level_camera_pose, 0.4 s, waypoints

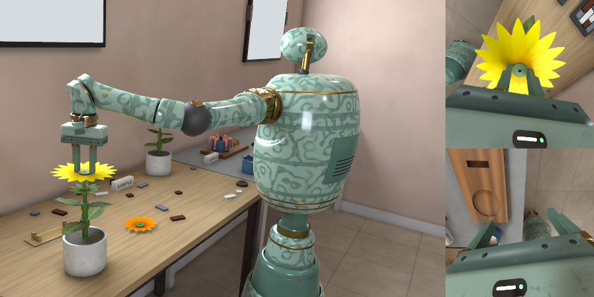R 421 521 2173, 0 100 0, 97 0 -26, 110. L -341 404 1100, 0 100 -1, -100 0 8, 31. Base. Camera 1508, 2 28 96, 100 -9 0
R605630793500600500597500474110 L415601525500600499400500508031 B500500500

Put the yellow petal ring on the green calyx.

L415602525500600500400500509025
